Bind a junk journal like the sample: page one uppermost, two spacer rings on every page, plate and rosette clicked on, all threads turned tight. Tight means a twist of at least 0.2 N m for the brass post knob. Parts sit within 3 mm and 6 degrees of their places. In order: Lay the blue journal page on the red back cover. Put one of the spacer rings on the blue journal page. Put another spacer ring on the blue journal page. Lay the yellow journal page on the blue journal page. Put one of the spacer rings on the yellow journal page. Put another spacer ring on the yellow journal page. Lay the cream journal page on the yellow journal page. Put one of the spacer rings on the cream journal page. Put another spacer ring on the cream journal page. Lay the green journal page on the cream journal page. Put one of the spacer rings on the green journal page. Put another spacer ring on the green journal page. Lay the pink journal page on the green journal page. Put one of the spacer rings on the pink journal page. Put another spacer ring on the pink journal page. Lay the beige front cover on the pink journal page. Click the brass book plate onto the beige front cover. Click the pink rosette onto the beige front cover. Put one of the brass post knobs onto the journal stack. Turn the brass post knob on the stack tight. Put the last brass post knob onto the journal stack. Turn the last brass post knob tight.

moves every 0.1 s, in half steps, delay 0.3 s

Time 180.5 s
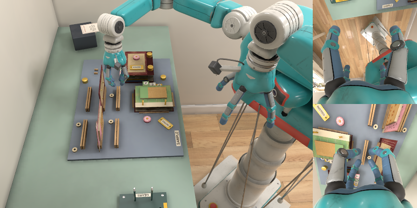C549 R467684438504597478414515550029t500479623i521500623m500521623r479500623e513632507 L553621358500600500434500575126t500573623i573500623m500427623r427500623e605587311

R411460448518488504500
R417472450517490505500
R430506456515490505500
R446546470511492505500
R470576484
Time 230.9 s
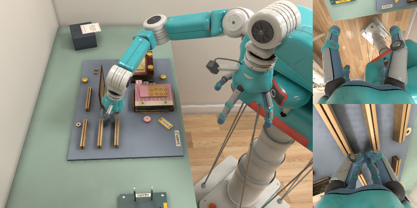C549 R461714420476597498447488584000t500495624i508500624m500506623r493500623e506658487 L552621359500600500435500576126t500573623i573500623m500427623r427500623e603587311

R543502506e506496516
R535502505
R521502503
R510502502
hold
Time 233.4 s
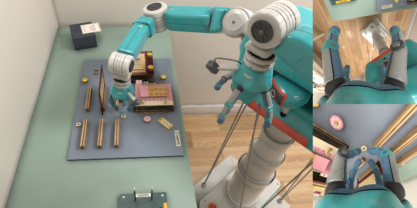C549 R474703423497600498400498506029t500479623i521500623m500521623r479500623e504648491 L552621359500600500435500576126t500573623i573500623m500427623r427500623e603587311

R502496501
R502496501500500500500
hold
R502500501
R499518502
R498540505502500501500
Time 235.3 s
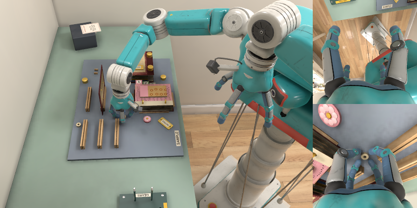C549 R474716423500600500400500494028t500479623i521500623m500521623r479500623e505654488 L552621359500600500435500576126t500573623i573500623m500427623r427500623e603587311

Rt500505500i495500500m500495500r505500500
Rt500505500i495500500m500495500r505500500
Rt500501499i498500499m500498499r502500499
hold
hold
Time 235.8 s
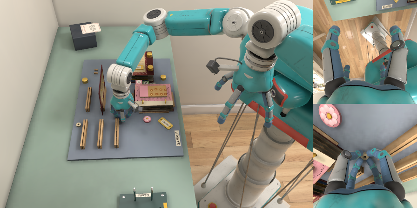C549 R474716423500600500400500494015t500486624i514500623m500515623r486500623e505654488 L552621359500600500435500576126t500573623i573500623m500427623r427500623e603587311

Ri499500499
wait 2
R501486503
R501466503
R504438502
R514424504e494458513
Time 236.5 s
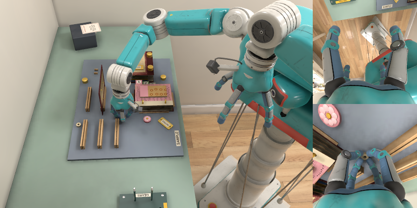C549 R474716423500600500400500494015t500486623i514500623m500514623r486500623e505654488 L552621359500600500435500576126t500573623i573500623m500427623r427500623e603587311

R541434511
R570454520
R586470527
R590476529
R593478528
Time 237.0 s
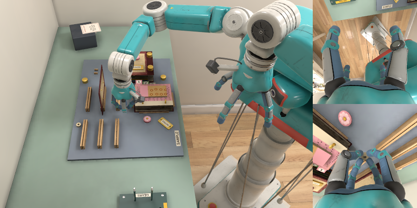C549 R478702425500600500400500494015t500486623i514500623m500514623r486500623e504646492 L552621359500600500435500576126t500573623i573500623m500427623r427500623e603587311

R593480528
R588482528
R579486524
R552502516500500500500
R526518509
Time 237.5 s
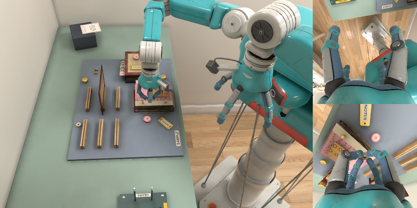C549 R502696432500600500400500494015t500486623i514500623m500514623r486500623e510636504 L552621359500600500435500576126t500573623i573500623m500427623r427500623e603587311

R509516504
hold
R500498500
hold
R500500500
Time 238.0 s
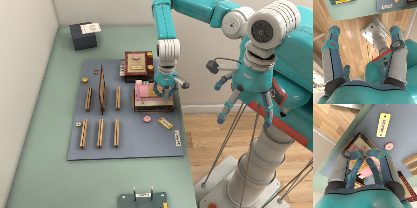C549 R514697436500600500400500494015t500486623i514500623m500514623r486500623e513633507 L552621359500600500435500576126t500573623i573500623m500427623r427500623e603587311

R504510500
R510520498
R509522500
R504518500
R502516501
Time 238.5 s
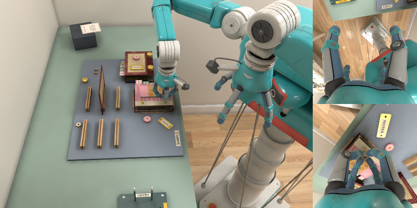C549 R515699436500600500400500494015t500486623i514500623m500514623r486500623e513634507 L552621359500600500435500576126t500573623i573500623m500427623r427500623e603587311

R502516501
R501514503
R502514501
R502508501
hold
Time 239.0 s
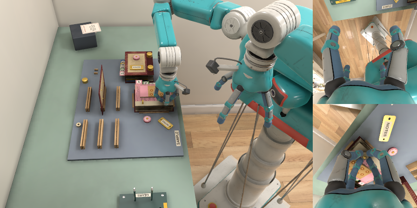C549 R516705435500600500400500494015t500486623i514500623m500514623r486500623e513639507 L552621359500600500435500576126t500573623i573500623m500427623r427500623e603587311

hold
R502500501
Rt500501500i499500500m500499500r501500500
Rt500499500i501500500m500501500r499500500
R500496500t500498500i502500500m500502500r498500500
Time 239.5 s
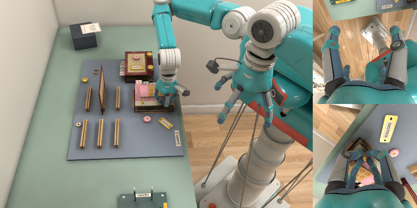C549 R516706435500600500400500494015t500486623i514500623m500514623r486500623e513640507 L552621359500600500435500576126t500573623i573500623m500427623r427500623e603587311

R500484500t500496500i504500500m500504500r496500500
R499470502t500495500i505500500m500505500r495500500
R502464501t500495500i505500500m500505500r495500500
R502466501r496500500
R500478500
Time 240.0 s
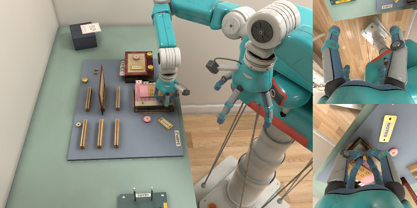C549 R516704435500600500400500494020t500483623i517500623m500517623r484500623e513640507 L552621359500600500435500576126t500573623i573500623m500427623r427500623e603587311

R500490500
hold
hold
R492482499500498500500t500505500i495500500m500495500r505500500
R476466494499496502500
R448464484501490503500t500505500i495500500m500495500r505500500
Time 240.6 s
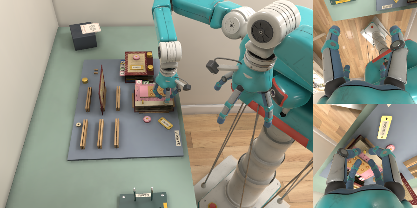C549 R516699435500600500400500494028t500479623i521500623m500521623r479500623e512635507 L552621359500600500435500576126t500573623i573500623m500427623r427500623e603587311

R419472475501486503500t500505500i495500500m500495500r505500500
R405476472501482503500t500505500i495500500m500495500r505500500
R403476473502482505500t500505500i495500500m500495500r505500500
R403476473502482505500t500505500i495500500m500494500r505500500
R403476473502482505500t500505500i494500500m500494500r506500500
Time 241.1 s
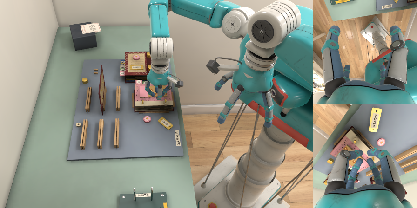C549 R505693432499600501401499487018t500485623i516500623m500516623r484500623e510634504 L552621359500600500435500576126t500573623i573500623m500427623r427500623e603587311

R403476473502482505500t500505500i494500500m500494500r506500500
R403476473502482505500t500505500i494500500m500494500r506500500
R403476473502482505500i495500499m500495499r505500499
R403476473502482505500t500505497i492500496m500492496r508500496
R404476471502482505500t500506496i491500495m500491495r509500495
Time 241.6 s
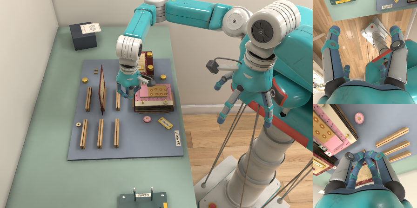C549 R478687424494600502404495471003t500492624i509500624m500508624r491500624e503639492 L552621359500600500435500576126t500573623i573500623m500427623r427500623e603587311

R404476471502482505500t500506497
R403476473502482505500m500492496
R406484474502482505500
R420518478502484505500
R439554484502488505500
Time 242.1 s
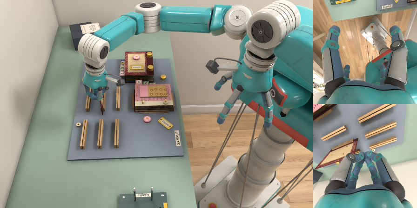C549 R451681416490599503411493455000t500494624i507500624m500506624r493500624e496639474 L552621359500600500435500576126t500573623i573500623m500427623r427500623e603587311

R466580492t500505497i492500496r508500496
R489588500
R501574503
R501552503
R501526503
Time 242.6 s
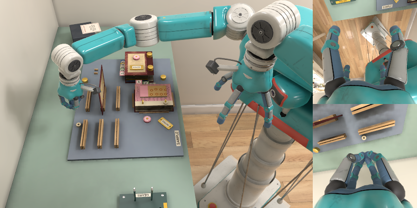C549 R431689411487599503417491445000t500494624i507500624m500507624r493500624e494641456 L552621359500600500435500576126t500573623i573500623m500427623r427500623e603587311

Rm500493496
Ri493500496r507500496
R502496501
R502500501t500504497
R496516505
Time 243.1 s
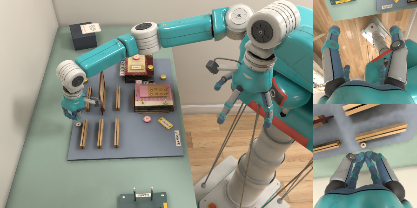C549 R431702411486599503417490445000t500494624i507500624m500507624r493500624e495647455 L552621359500600500435500576126t500573623i573500623m500427623r427500623e603587311

R490534509
R492546508
R498544504
R501534503
R502520501
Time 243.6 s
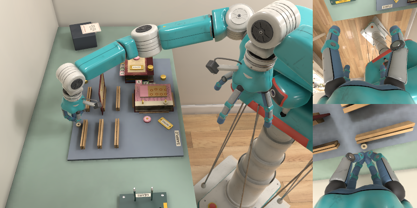C549 R429708412487599503417490445000t500493623i507500624m500507624r493500624e496649452 L552621359500600500435500576126t500573623i573500623m500427623r427500623e603587311

R501508503
Ri494500497
Rt500507496i490500495m500490494r510500494
Rm500489494r511500494
R500504504
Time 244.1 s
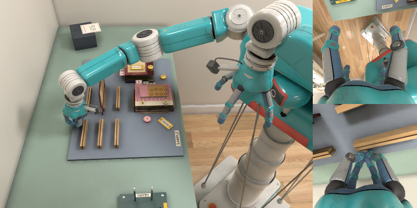C549 R429713412486599502417490445000t500494623i507500623m500506624r493500624e496651451 L552621359500600500435500576126t500573623i573500623m500427623r427500623e603587311

R500502515t500507497
R501502529
R500502539t500508497i489500495r511500495
R502502540
R505502539m500489494r512500494
R510502533e502498540
R509502524
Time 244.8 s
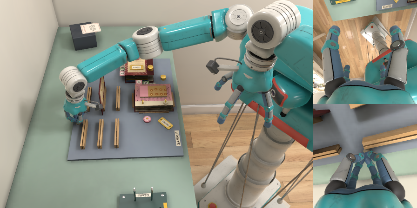C549 R429713418486599502417490445000t500494623i507500624m500506624r493500624e496652457 L552621359500600500435500576126t500573623i573500623m500427623r427500623e603587311

hold
hold
hold
hold
hold
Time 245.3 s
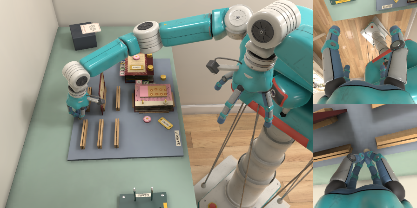C549 R430713423486599503417490445000t500494624i507500624m500506624r493500624e497651463 L552621359500600500435500576126t500573623i573500623m500427623r427500623e603588311

R502484501500502500500r511500494
R502466501499506497500t500502498i495500496m500495496r505500496
R502462501497514497500t500492499i506500498m500506499r494500498
R504472500498524495500t500486499i513500499m500514499r487500499
R505480498497530492500t500486500i513500500m500514500r487500500
R503484497495532491500
R505484498497532492500
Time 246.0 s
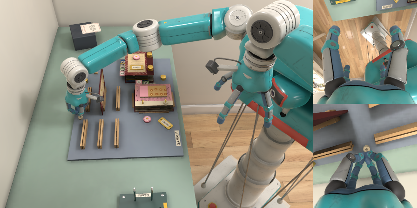C549 R431709423488599502414491449002t500492623i508500623m500507623r492500623e496649463 L552621359500600500435500576126t500573623i573500623m500427623r427500623e603587311

R504482500497532492500t500499500
R504484500496530494500
R504486500496528494500
R504488500498522495500
R503490499500516496500
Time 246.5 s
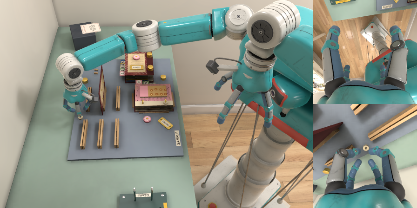C549 R432704422496600502403496476029t500479623i521500623m500521623r479500623e495647460 L552621359500600500435500576126t500573623i573500623m500427623r427500623e603587311

R503494499499508497500
R502496501
R501496503
hold
hold
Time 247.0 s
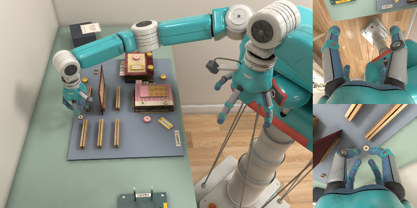C549 R432702422500600500400500494029t500479623i521500623m500521623r479500623e495647458 L552621359500600500435500576126t500573623i573500623m500427623r427500623e603587311

hold
R497518501
R494540499501500503500
R494552499
R497550501
R502538501
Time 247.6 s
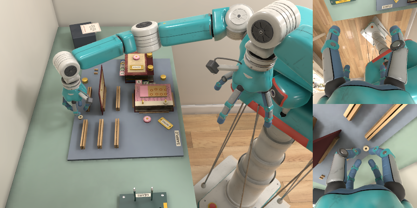C549 R432705422500600500400500494029t500479623i521500623m500521623r479500623e495647457 L552621359500600500435500576126t500573623i573500623m500427623r427500623e603587311

R502526501
R502512501
hold
hold
Rt500504500i496500500m500496500r504500500
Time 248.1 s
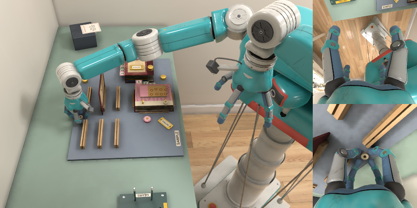C549 R431715422499600500400499494029t500479623i521500623m500521623r479500623e496651452 L552621359500600500435500576126t500573623i573500623m500427623r427500623e603587311

Rt500505500r505500500
Rt500505500i495500500m500495500
R501506503t500505500i495500500m500495500r505500500
Rt500505500i495500500m500495500r505500500
Rt500505500i495500500m500495500r505500500
Rt500505500i495500500m500495500r505500500
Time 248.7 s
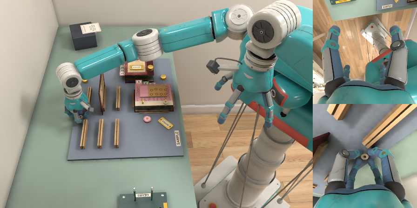C549 R431715421499600500400499494022t500483623i518500623m500518623r482500623e496651452 L552621359500600500435500576126t500573623i573500623m500427623r427500623e603588311

Rt500502499i498500499m500498499r502500499
hold
hold
Rt500501499
hold
hold
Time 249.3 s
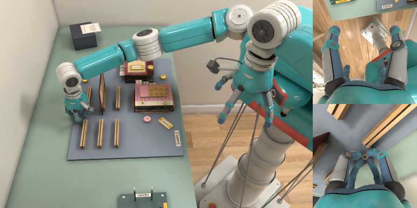C549 R431715422499600500400499494015t500486623i514500623m500515623r486500623e496651451 L552621359500600500435500576126t500573623i573500623m500427623r427500623e603588311

R501488503
R501466503
R500434500
R503412499
R502398501
R502394501e490450518
R508394501498498499500e491450520
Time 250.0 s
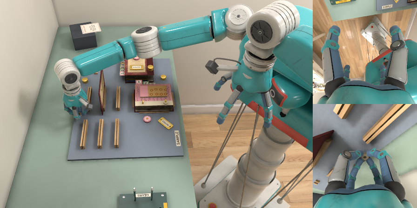C549 R431706422499600500400499494015t500486623i514500623m500515623r486500623e495647456 L552621359500600500435500576126t500573623i573500623m500427623r427500623e603587311

R518402504498496499500e496460529
R545432511500488500500
R575466518500480500500
R592492523500476500500
R599504524500476500500
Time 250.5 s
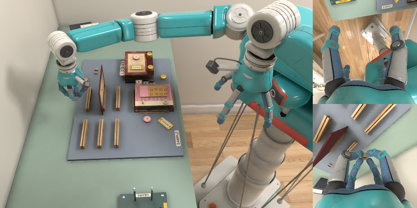C549 R434680422499600500400499492015t500486623i514500623m500515623r486500623e494637465 L552621359500600500435500576126t500573623i573500623m500427623r427500623e603588311

R600512522500476500500
R600514522499474497500
R600514522499474497500
R600512520498474499500
R600512520500476500500e533470560
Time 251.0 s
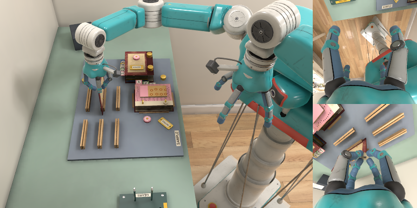C549 R456680427498600501404499472015t500486623i514500623m500515623r486500623e499638485 L552621359500600500435500576126t500573623i573500623m500427623r427500623e603588311

R596516520500476500500
R576536516500480500500
R552560512501486498500
R525562507
R507548503
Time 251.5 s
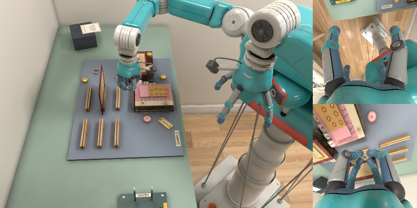C549 R483684433499600500413499450015t500486623i514500623m500515623r486500623e508632501 L552621359500600500435500576126t500573623i573500623m500427623r427500623e603587311

R502526501
hold
hold
hold
R509506500
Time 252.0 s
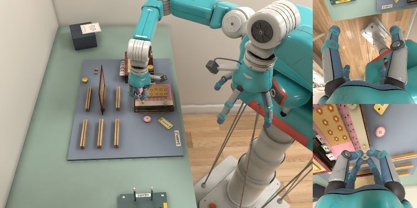C549 R490698434500600500416500445015t500486623i514500623m500515623r486500623e510637503 L552621359500600500435500576126t500573623i573500623m500427623r427500623e603587311

R518516499
R515520500
R508516501
R502516501
R502516501
